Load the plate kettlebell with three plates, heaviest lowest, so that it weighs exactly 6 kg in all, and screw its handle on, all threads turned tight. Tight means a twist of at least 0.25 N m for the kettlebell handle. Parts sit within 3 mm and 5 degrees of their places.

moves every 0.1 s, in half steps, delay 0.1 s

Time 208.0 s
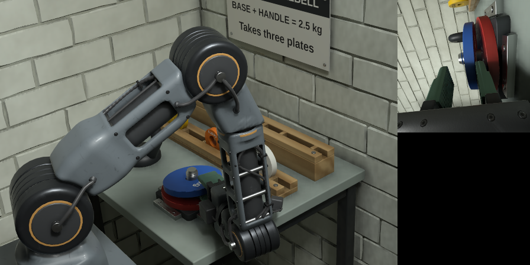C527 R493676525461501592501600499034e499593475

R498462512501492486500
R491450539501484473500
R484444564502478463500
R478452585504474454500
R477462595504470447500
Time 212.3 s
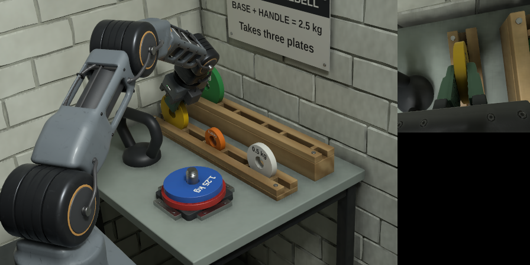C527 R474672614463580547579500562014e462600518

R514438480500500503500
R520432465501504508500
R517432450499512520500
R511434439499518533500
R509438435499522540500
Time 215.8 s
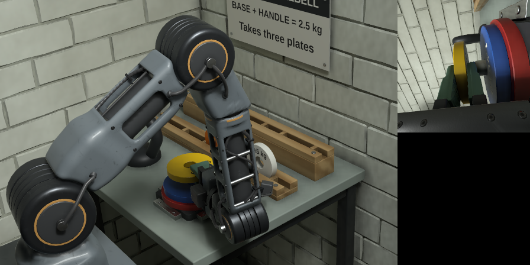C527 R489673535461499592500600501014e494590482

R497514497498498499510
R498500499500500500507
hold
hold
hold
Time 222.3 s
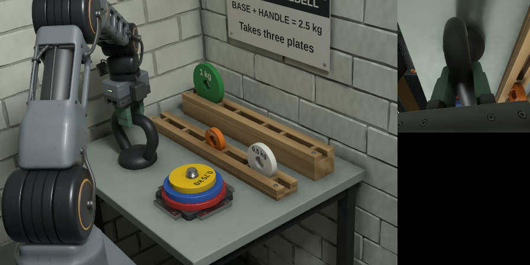C527 R451667584500600500566500575027e442580509

R501464498
R504442498502494501500
R509432492500488500500
R515446484500478500500
R524466476500464500500
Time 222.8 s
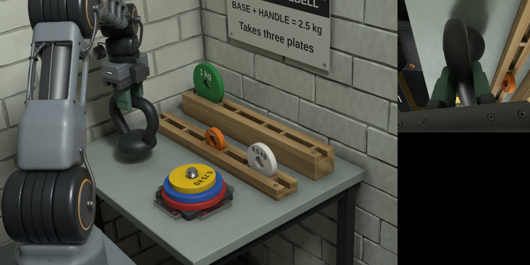C527 R452655583500600500560500580027e442577505

R535476464500446500500
R541474453500432500500
R546474447500426500500
R545476444501424498500
R544478443501422498500
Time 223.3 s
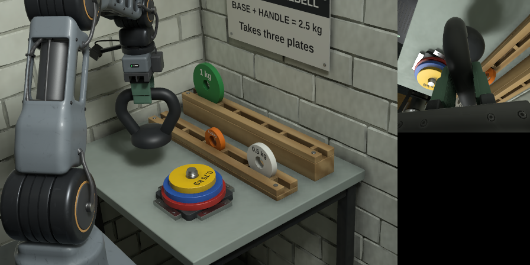C527 R462648571499600500505500600027e445570495

R542480441498422499500
R541484443498422499500
R540488445498422499500
R539490442498422499500
R538492441500422500500
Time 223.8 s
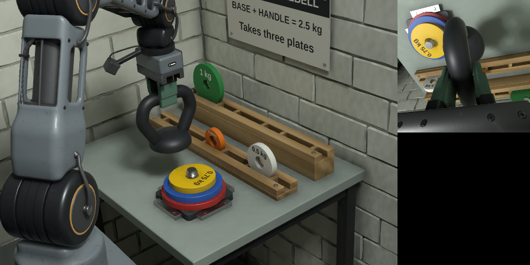C527 R474644555500600500435500576027e446564483

R534494442500422500500
R532498444498424499500
R527502450498434499500
R521506461500446500500
R512514476500466500500
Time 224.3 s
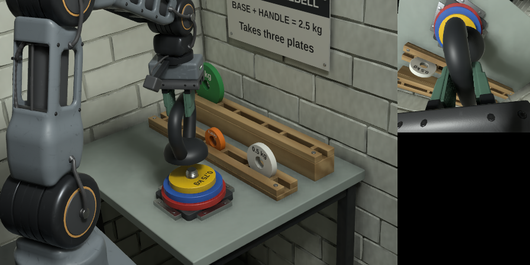C527 R483643540500600500402500518027e446560473

R506520489500484500500
R501516496
R500506500
hold
hold
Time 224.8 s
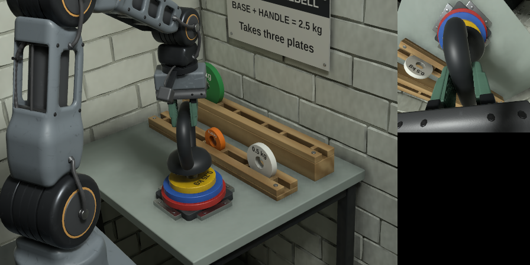C527 R484647538499600500400499506027e447560472

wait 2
R504504498
R508510496
R505518497
R501522498
R500520500
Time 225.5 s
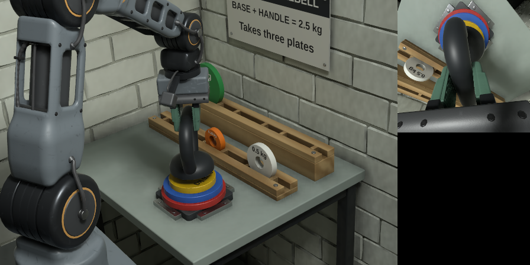C527 R485650538499600500400499506027e447560473

R502516501
R502514501
R500512500
R500510500
R500508500500506500500
R500508500500540500500
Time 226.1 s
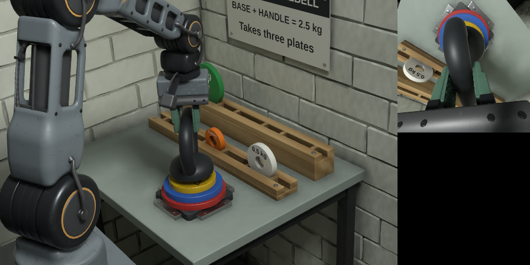C527 R485650538499600500400499506027e448561473

R500508500499576502500
R502508501499592502500
R503508500499594502500
R501508498499594502500
R503510497499594502500
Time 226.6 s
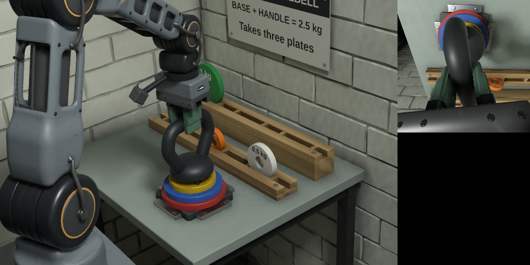C527 R484650538499600500431500572027e447561473

R503508497500594503500
R503508497500596503500
R502510494502596501500
R502510494500596500500
R502508494499596502500
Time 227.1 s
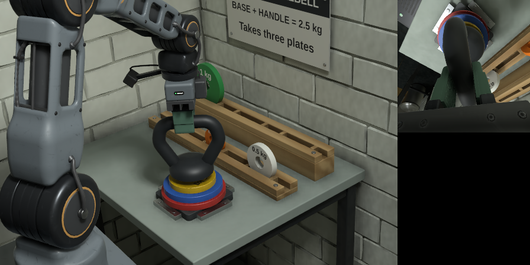C527 R484650539500600501514499599027e447561473

R501508493499596502500
R499508494499594502500
R498508493499594502500
R497510495500596503500
R497510495500596503500
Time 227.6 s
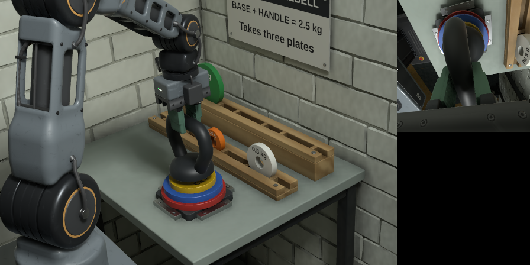C527 R484650540501600500587499550027e448561474

R495510493500594503500
R495508496500594503500
R493508497502570501500
R493508497502532501500
hold
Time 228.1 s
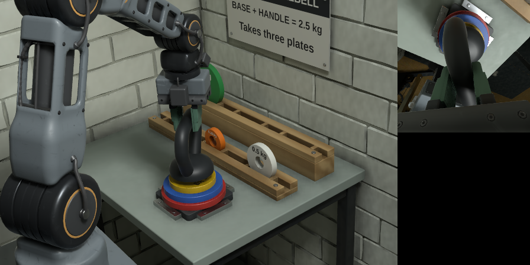C527 R485650540501600500597499477027e448561475

R490508497
R498498499500500500500 B500500500
hold
hold
hold
hold
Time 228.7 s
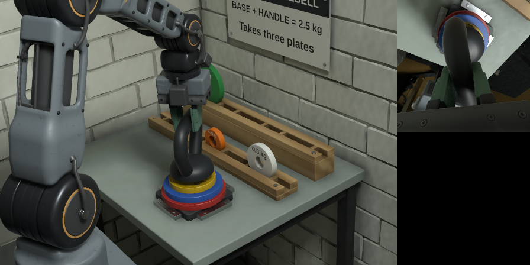C527 R485650540501600499597499475027e448561475

R498498499
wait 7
R500502500500500500517
hold
hold
hold
hold
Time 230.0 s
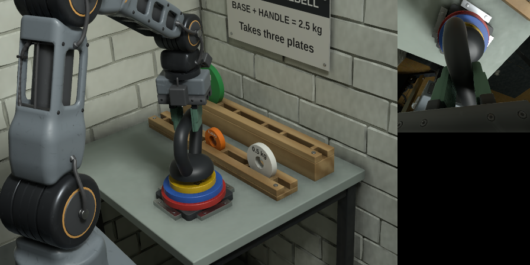C527 R485650540501600499597499475027e448561475

hold
hold
hold
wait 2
R496486499502500501500
R490470497
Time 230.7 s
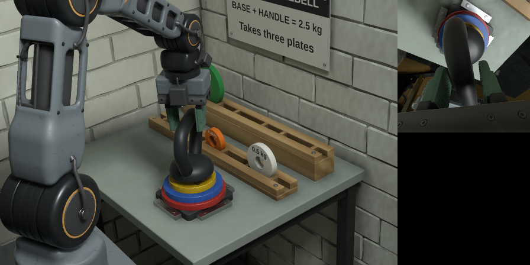C527 R485650540500600500597499475044e448561475

R490462497502500501500
R488464498500500503460
R476476498500492500460
R461492497500480500460
R449504503500468500500
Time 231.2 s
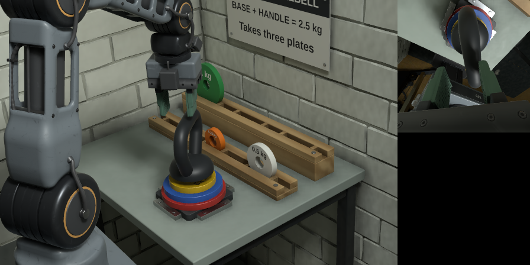C527 R480641539500600501598500480044e445559470

R450512511500460500460
R471524520500456500500
R496534527500454500500
R512536530499454502500
R519532531500456500500
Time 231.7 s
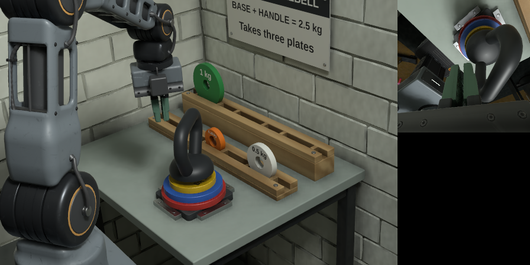C527 R472647544500600500598500520001e444560472

R525520530500456500500
R533508526500456500500
R545502521500456500500
R558502511500456500500
R570504492503454500500
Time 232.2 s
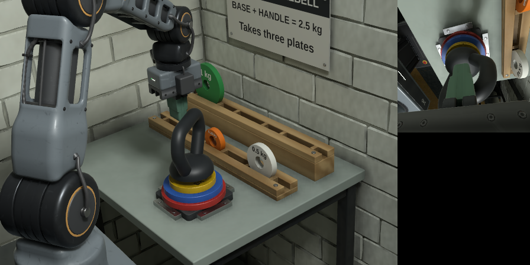C527 R482650551499600500580501559000e449563482

R570504467501454498500
R555502441501456498500
R529504429500456500500
R497504423500454500500
R469502427498454499500
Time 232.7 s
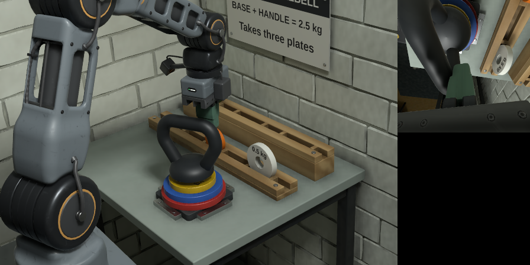C527 R495650538499600501548499588000e453563478

R441502440498454499500
R427502469500454500500
R422504504499456502500
R427504531500456500500
R442504556500454500500
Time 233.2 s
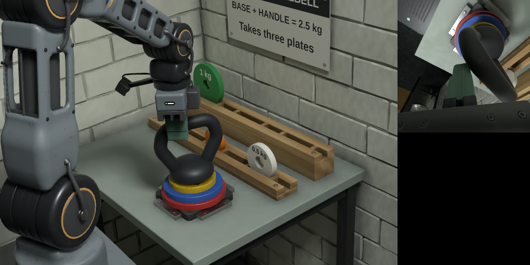C527 R478651529500600501507499600000e443558466

R467502573500454500500
R498502583499456502500
R527504575499456502500
R556504555502456501500
R575504532503456500500
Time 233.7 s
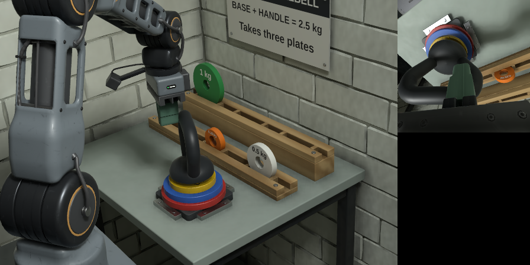C527 R477651548499600500464500593000e446562478

R580504500501454498500
R572504471500454500500
R554502446500456500500
R535502425500456497500
R502502422501454498500
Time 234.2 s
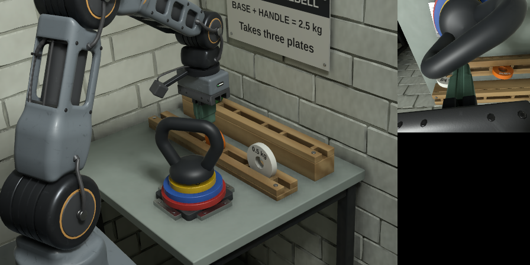C527 R495651542499600500428499569000e453564481

R471504428500454500500
R444504442498454499500
R428502468498454499500
R420502500500456500500
R422502527499456502500
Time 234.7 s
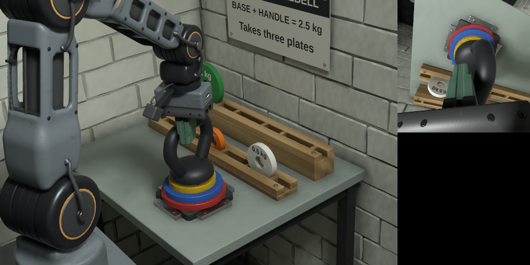C527 R483652528500600500405500532000e445559467

R443502555499456502500
R468504575500454500500
R499504578500456500500
R527504575502456501500
R553504558502456501500
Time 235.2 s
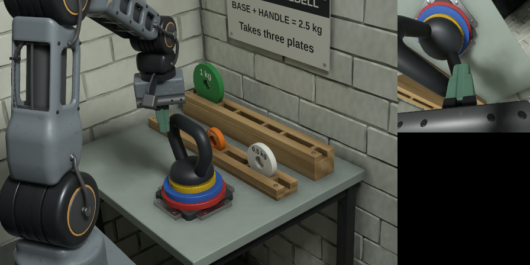C527 R474652545500600500401500489000e445561475

R572504535500456500500
R580502503501454498500
R575504473500454500500
R554502459500456500500
R535500456501456498500
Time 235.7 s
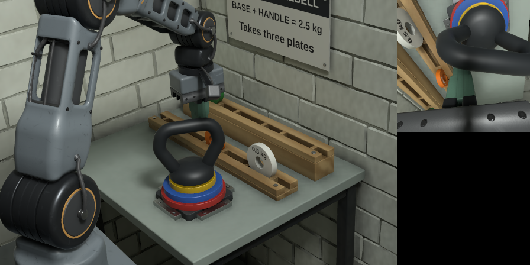C527 R493652547499600500414499448000e453565483

R514486473501456498500
R500472490500454500540
R485466496498454499540
R468466492498456499540
R453478488500464500540
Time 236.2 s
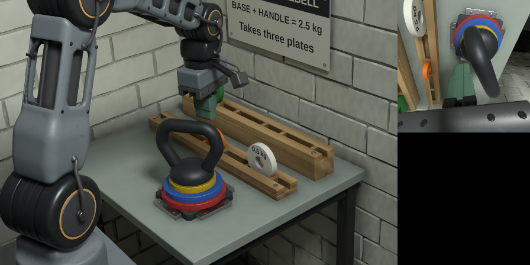C527 R493646542500600500444500417000e452563478

R449492487500472500540
R462500490500484500540
R481504495500494500539
hold
hold
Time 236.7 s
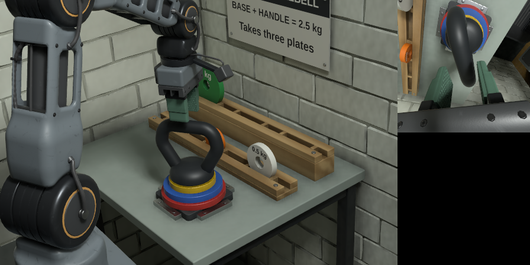C527 R484643539500600500460500408039e446560472

hold
hold
R503520500500498500500
R504540501500494500486
R506546502500494500500
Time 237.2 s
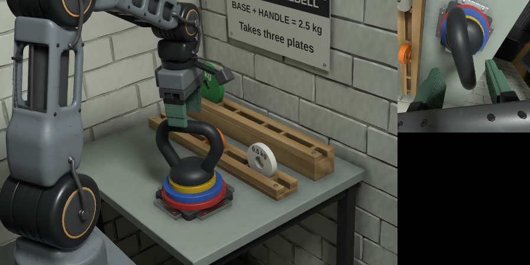C527 R484646539500600500462500408060e447560472

R504540501500494500500
R503524500
hold
hold
R500500500500500500460
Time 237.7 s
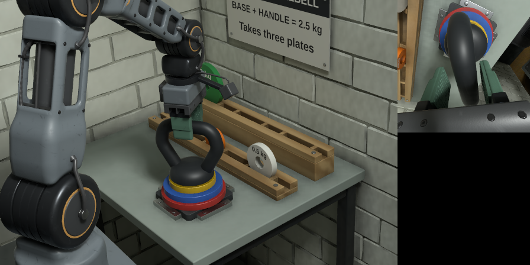C527 R485653540500600500465500406046e449561476

R500502500500500500460
R500502500500500500463
R501502506
hold
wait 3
R501502508502544501500
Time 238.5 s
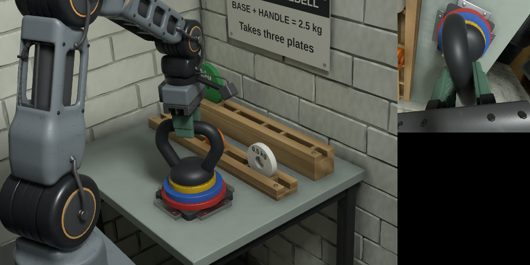C527 R485653539500600500465500406027e449561476

R501502508502588501500
R501502508502602501500
R501502508502602501500
R501502508502602501500
R501502508502600501500
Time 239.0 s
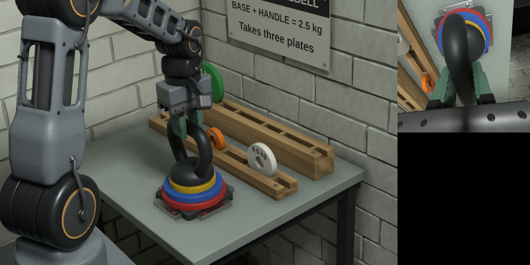C527 R485653539500600500412499453027e449561476

R501502508502580501500
R501502508502558501500
R501502508502540501500
R502502510502526501500
R502502510502514501500
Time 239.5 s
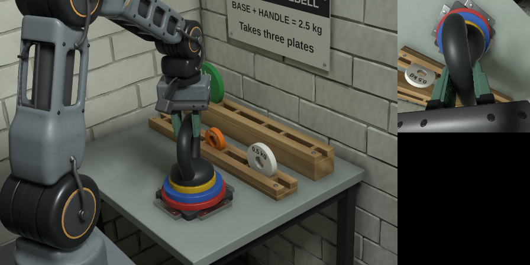C527 R485653539500600500402500518027e449561476

hold
R502502507
hold
R502502501500500500500
hold
hold
